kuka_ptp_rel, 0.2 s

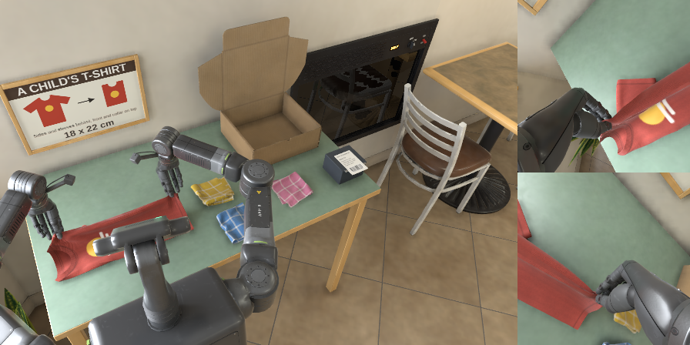R joints 103 33 -87 73 87 -90 39, 580 -192 95, -49 0 -87, 87 0 -49, 0, tips 15 38 125, 21 50 126, 4 50 126, -13 47 122, -28 49 110. L joints 96 30 -75 72 79 -96 41, 580 168 95, -49 -1 -87, -87 0 49, 0, tips 15 -38 126, 22 -52 126, 4 -52 125, -13 -47 122, -27 -49 110. Torso joints 193. Base. Camera -365 57 1157, 60 -38 -71, -50 -87 4

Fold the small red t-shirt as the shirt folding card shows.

R: PTP_REL {A1 -1.23, A2 -1.86, A3 -0.13, A4 -4.30, A5 0.22, A6 0.46, A7 -2.42}
L: PTP_REL {A1 -0.10, A2 -1.70, A3 -1.52, A4 -3.89, A5 0.21, A6 1.39, A7 -1.93}
